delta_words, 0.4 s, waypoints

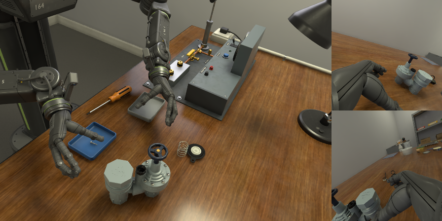R -116 446 331, 84 46 -30, -31 -5 -95, 81, tips 13 -10 103, 18 89 104, 3 90 105, -11 90 102, -24 88 86. L 22 460 496, -45 47 -76, -86 0 51, 81, tips 13 10 103, 18 -89 104, 3 -90 105, -11 -90 102, -24 -88 86. Camera 566, 8 67 74, 99 -12 0

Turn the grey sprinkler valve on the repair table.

R right 9 down 10 near 5 tipaway 1 cw 5 tipright 4i500500500r500500500 L right 0
